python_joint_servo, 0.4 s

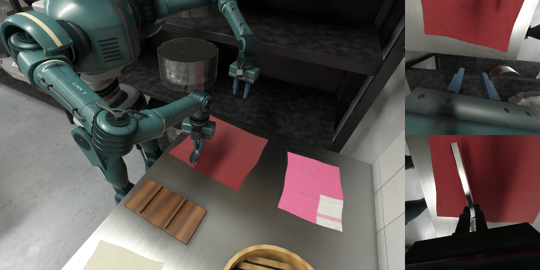R joints 75 18 -100 95 -106 77 -19, 409 -26 911, 0 0 -100, 99 16 0, 12. L joints 103 49 -120 99 96 -70 127, 472 261 1002, 0 1 -100, -98 18 0, 39. Torso joints 498. Base. Camera 646 -554 1522, -28 67 -69, 91 41 3
right.servo_j([1.304, 0.322, -1.741, 1.663, -1.856, 1.351, -0.333])
right.gripper.move(0.012)
left.servo_j([1.804, 0.849, -2.090, 1.723, 1.672, -1.218, 2.208])
left.gripper.move(0.039)
torso.move(0.498)
base.move(0.000, 0.000, 0.000)

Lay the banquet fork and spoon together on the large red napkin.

right.servo_j([1.235, 0.122, -1.721, 1.481, -1.898, 1.363, 0.014])
right.gripper.move(0.000)
